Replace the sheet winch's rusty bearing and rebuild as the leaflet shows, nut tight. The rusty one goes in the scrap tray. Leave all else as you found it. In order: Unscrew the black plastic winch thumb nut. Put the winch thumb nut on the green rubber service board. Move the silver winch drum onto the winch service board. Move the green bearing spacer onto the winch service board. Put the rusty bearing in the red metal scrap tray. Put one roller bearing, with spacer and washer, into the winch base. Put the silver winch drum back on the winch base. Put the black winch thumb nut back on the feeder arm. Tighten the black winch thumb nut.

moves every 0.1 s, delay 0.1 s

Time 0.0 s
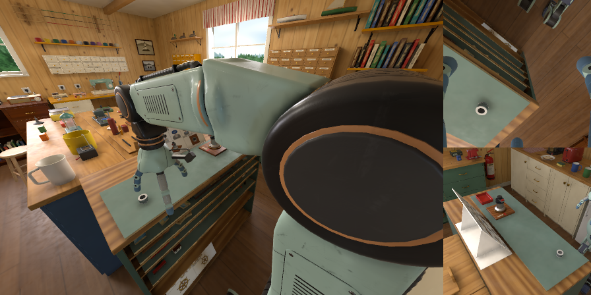C530 R459580330501600500447500415142t500418647i571541647m429541647e525512274 E442530

hold
B500499500
B501497499
B502493498
B503490498
B503487497
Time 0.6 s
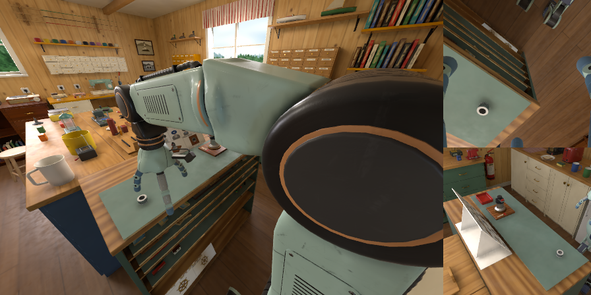C530 R459580330501600500447500415142t500418647i571541647m429541647e525512274 E442530

B504483496
B505480495
B506478495
B507476494
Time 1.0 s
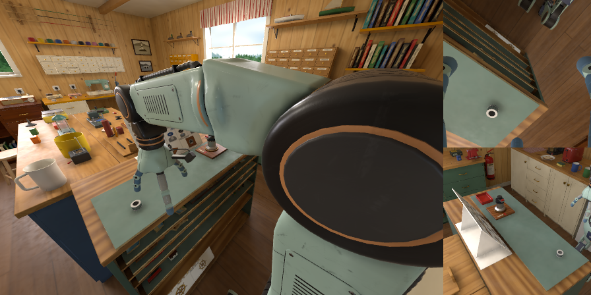C530 R459581330501600500447500415142t500418647i571541647m429541647e525512275 E442530

B507472493
B507470493
B508468492
B509466492
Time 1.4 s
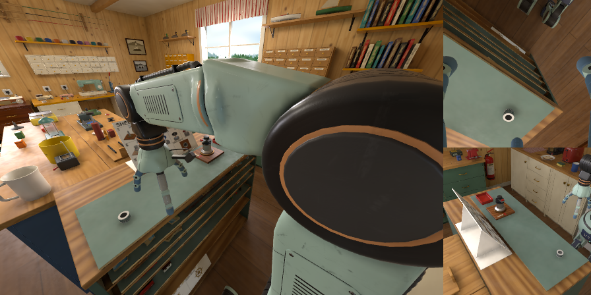C530 R459581329501600499447500415142t500418647i571541647m429541647e525512275 E442530

B509464491
B509464491
B510463491
B510462491
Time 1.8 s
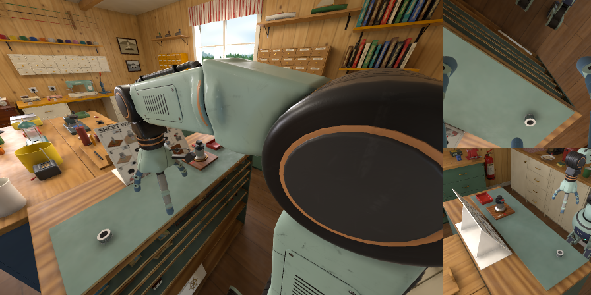C530 R459580330501600499447500415142t500418647i571541647m429541647e525512276 E442530

B510461491
B510461491
B510460490
B510461490
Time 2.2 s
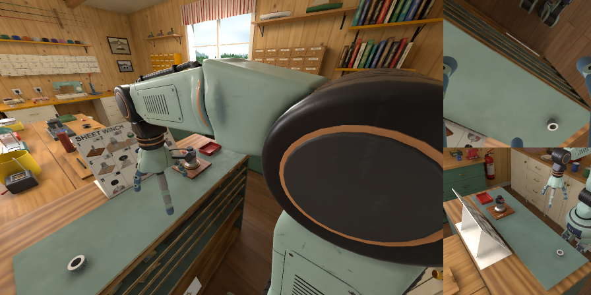C530 R459580330501600499447500415142t500418647i571541647m429541647e526512276 E442530

B510462491
B510462491
B509463491
B509465491
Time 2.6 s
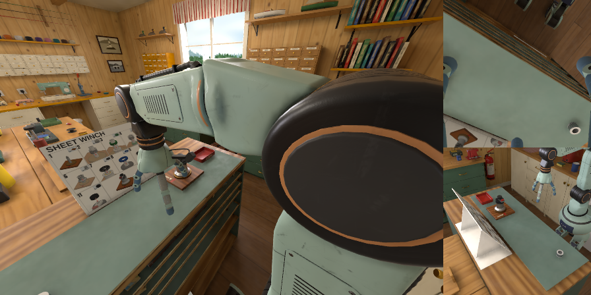C530 R459580330501600500447500415142t500418647i571541647m429541647e526512276 E442530

B508468492
B508469493
B508471493
B507473494
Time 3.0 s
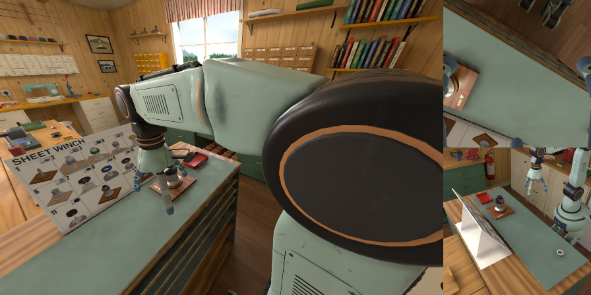C530 R459580330501600499447500415142t500418647i571541647m429541647e525512275 E442530

B506476494
B505479495
B505481495
B504484496
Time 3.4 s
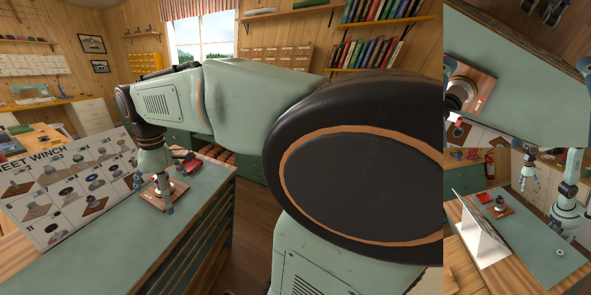C530 R459581330501600499447500415142t500418647i571541647m429541647e525512274 E442530

B503488497
B502491498
B502494499
hold
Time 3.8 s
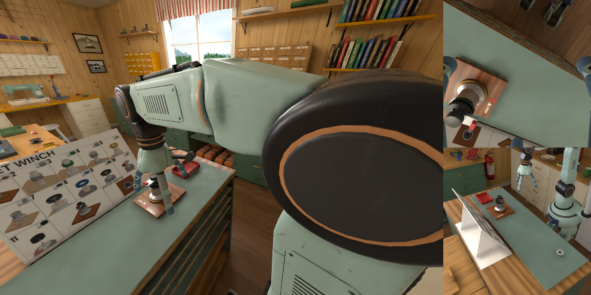C530 R459580330501600499447500415142t500418647i571541647m429541647e525512274 E442530

hold
hold
hold
hold
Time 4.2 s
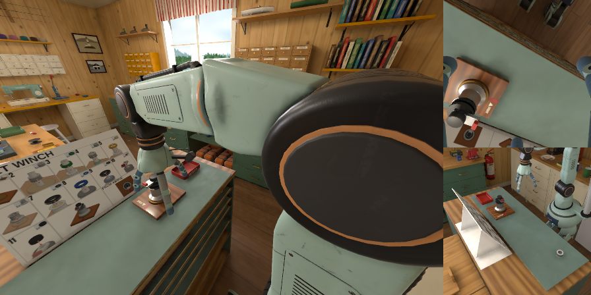C530 R459580330501600500447500415142t500418647i571541647m429541647e525512274 E442530

hold
hold
E506500
E527502
E559505
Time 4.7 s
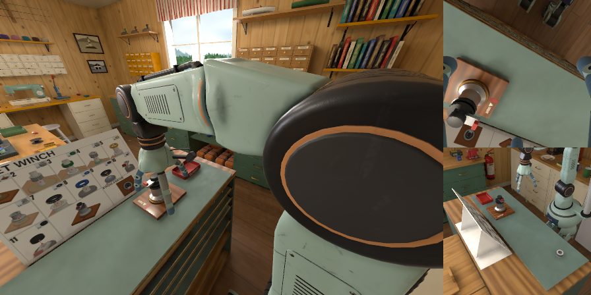C530 R462580331501600499444500417142t500418647i571541647m429541647e526512273 E444530

E593508
E620510
E635511
E634510
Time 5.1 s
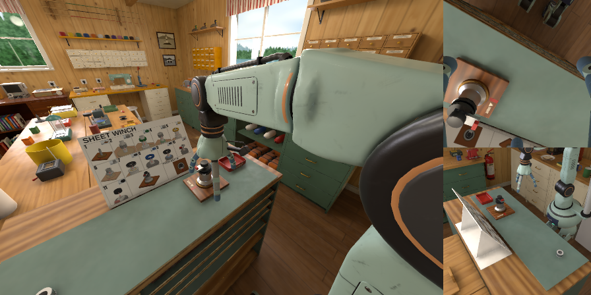C532 R511580338500600499413500450142t500418647i571541647m429541647e544512257 E470532

E620509
E592507
E556505
hold
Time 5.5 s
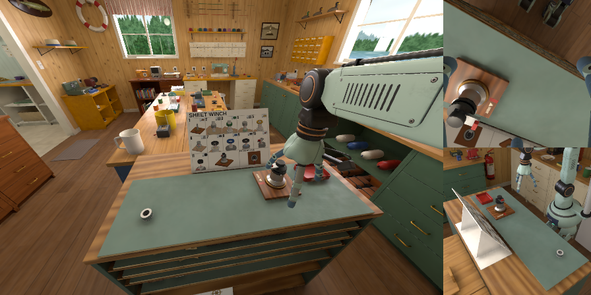C534 R557579323500600499400500492142t500418647i571541647m429541647e552511237 E496534

hold
hold
hold
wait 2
R502501505501502500500t500505500i495497500m505497500
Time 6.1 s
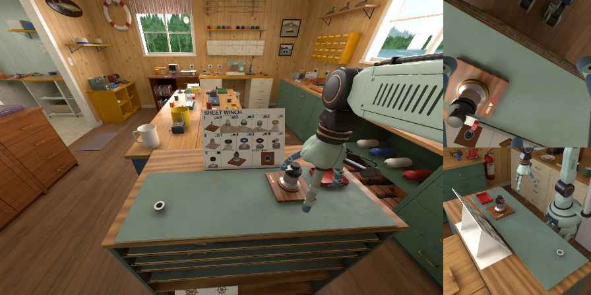C535 R561579321500600499400500496142t500418647i571541647m429541647e552511235 E498534

R503501511501505500500t500512500i490494500m510494500
R505502519500508500500i490494500m510494500
R507503525500510500500t500509499i491495499m509495499
R509504531500513500500t500506500i491495500m509495500
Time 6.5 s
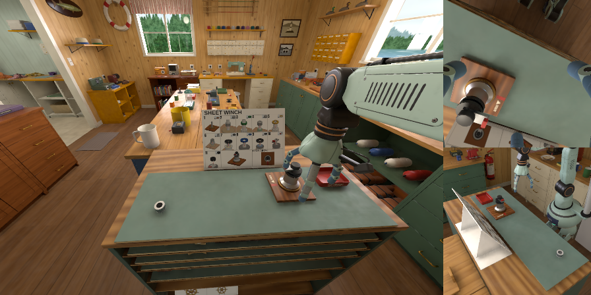C535 R563580329500600500400500507121t500430647i560534647m441534647e553512242 E498534

R511505536501515500500t500506500i490495500m510495500
R511505539501516500500t500506500i490494500m510494500
R512505540501516500500t500507500i490494500m510494500
R511505538501515500500t500507500i490494500m510494500
